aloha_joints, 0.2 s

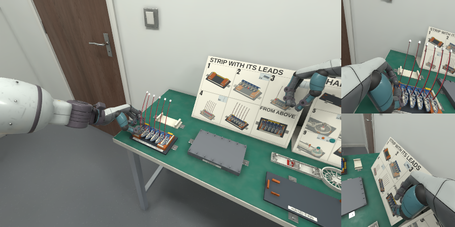R joints 92 60 -40 93 85 -84 13, 764 -381 197, -24 20 -95, 94 31 -17, 15, tips 21 40 153, 30 75 154, 6 75 154. L joints 141 56 -139 105 16 2 134, 757 187 40, -4 -71 -70, -100 6 0, 3, tips 24 -42 133, 27 -75 135, 9 -55 93. Torso joints 363. Base. Camera 243 8 525, 79 8 -61, 10 -100 0
[2.456, 0.976, -2.425, 1.838, 0.282, 0.039, 2.334, 0.02, 0.024, -0.042, 0.133, 0.027, -0.075, 0.135, 0.009, -0.055, 0.093, 1.602, 1.040, -0.697, 1.624, 1.476, -1.469, 0.228, 0.12, 0.021, 0.040, 0.153, 0.030, 0.075, 0.154, 0.006, 0.075, 0.154, 0.363, 0.000, 0.000, 0.000]

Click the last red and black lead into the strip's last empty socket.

[2.453, 0.984, -2.424, 1.843, 0.280, 0.038, 2.329, 0.00, 0.024, -0.047, 0.133, 0.027, -0.070, 0.135, 0.009, -0.055, 0.092, 1.602, 1.040, -0.697, 1.625, 1.476, -1.469, 0.229, 0.12, 0.022, 0.040, 0.153, 0.030, 0.076, 0.155, 0.006, 0.075, 0.155, 0.363, 0.000, 0.000, 0.000]
